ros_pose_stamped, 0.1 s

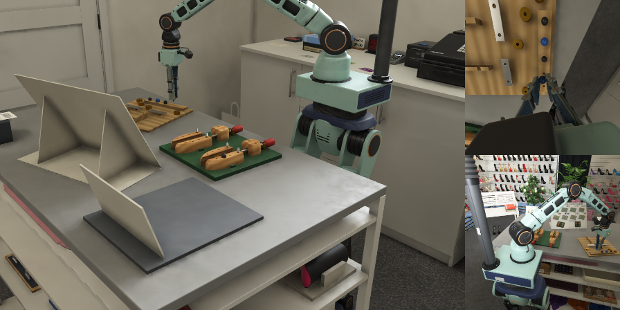R 379 -500 72, 0 0 -100, -84 -55 0, 16. Base. Camera 1461 1073 638, -61 -68 -40, -75 66 1
pose: {position: {x: 0.3793, y: -0.4998, z: 0.0716}, orientation: {x: 0.879, y: -0.476, z: 0.002, w: 0.000}}
gripper: {position: 0.0165}
base: {forward: 0.0000, left: 0.0000, turn_left: 0.000}

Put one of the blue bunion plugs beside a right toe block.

pose: {position: {x: 0.3936, y: -0.4622, z: 0.0897}, orientation: {x: 0.897, y: -0.442, z: -0.002, w: 0.001}}
gripper: {position: 0.0087}
base: {forward: -0.0001, left: 0.0000, turn_left: 0.000}
